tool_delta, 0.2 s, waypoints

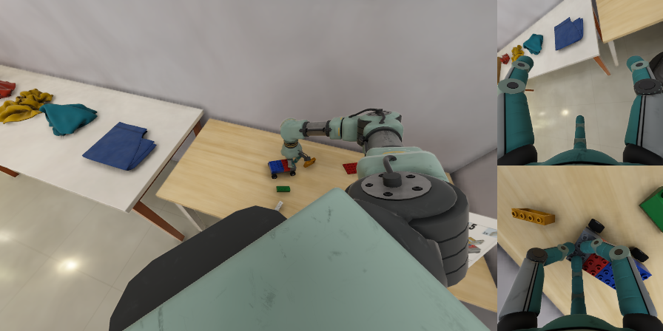R 221 695 515, 23 97 6, -95 24 -18, 15, tips 0 -18 147, 15 0 143, -13 1 143. L -564 262 -41, -5 66 75, 99 12 -4, 142, tips 0 82 147, 71 -41 147, -71 -41 147. Base. Head -32 55. Camera 757, 0 82 58, 100 0 0

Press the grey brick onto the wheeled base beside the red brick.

R503501514500501499517t500500500i504519508m492518508 L502501501500500500500 B500500500
